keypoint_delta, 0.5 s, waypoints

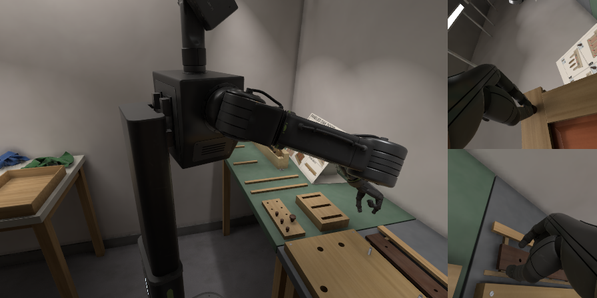R 506 526 676, -2 99 -15, 98 -1 -19, 19, tips 13 17 105, 13 61 105, 5 37 62, -9 34 55, -18 33 50. L 281 367 1247, 97 -1 23, -21 34 91, 0, tips 12 -33 104, 15 -42 105, 5 -37 57, -8 -35 51, -18 -34 46. Base. Camera 640, 0 39 92, 100 0 0

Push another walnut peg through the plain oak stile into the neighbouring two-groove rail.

R500500500495500501504500499t500500500i500500500m500500500r500500500l500500500 L480499482497514507501509494t500510500i498485501m500500504r500501503l500500500 B500500500
